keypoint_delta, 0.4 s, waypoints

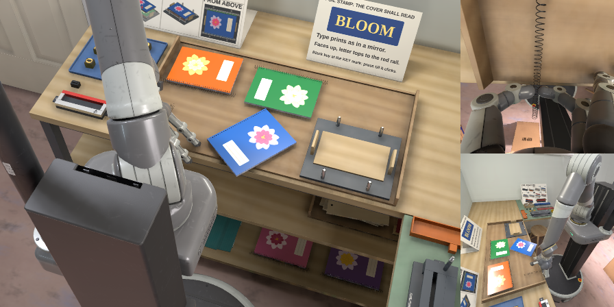R -221 1286 979, 3 100 -1, 95 -3 -31, 6, tips 0 -17 158, 30 111 168, 0 12 160, -30 108 169. Base. Camera 1303, -1 81 59, 100 1 0

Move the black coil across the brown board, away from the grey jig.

R500500500496500502505500499t500498500i500500500m500502500r500501500 B500500500
